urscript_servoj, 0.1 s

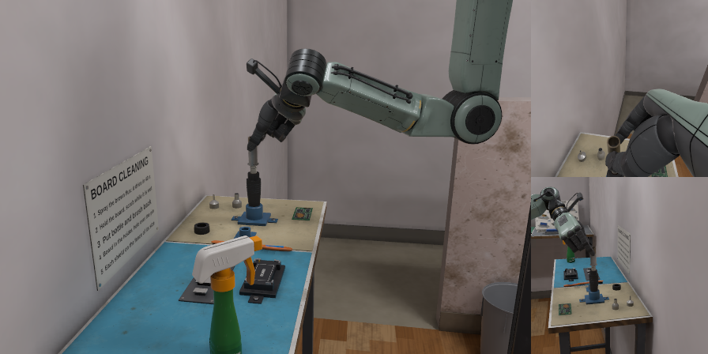R joints -32 -6 118 -49 -94 113, 523 67 198, 57 7 -82, 15 -99 3, 7, tips 20 38 149, 21 73 151, 8 54 78, -14 50 69. Torso joints 791. Camera -5 1041 457, 44 -85 -30, -89 -46 -2
servoj([-0.5529, -0.1055, 2.0632, -0.8503, -1.6402, 1.9693])
rq_move(241)
set_thumb([0.020, 0.038, 0.149])
set_index([0.021, 0.073, 0.151])
set_middle([0.008, 0.054, 0.078])
set_ring([-0.014, 0.050, 0.069])
set_torso([0.791])

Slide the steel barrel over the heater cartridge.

servoj([-0.5524, -0.1188, 2.0228, -0.8467, -1.6028, 2.0103])
rq_move(255)
set_thumb([0.021, 0.045, 0.147])
set_index([0.022, 0.066, 0.149])
set_middle([0.008, 0.053, 0.078])
